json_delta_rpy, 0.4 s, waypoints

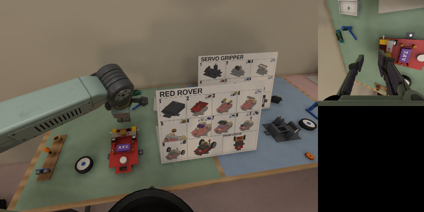R 623 73 157, 43 8 -90, -90 2 -43, 38. Base. Head -8 45. Camera 238 -12 572, 70 -10 -71, -14 -99 0

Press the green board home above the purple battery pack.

{"arm": {"position": {"x": -1.2, "y": -0.2, "z": 0.1}}, "base": {"forward": 24.6, "left": -6.7, "turn_left": 0.0}, "head": {"pan": 0.4, "tilt": 0.0}}
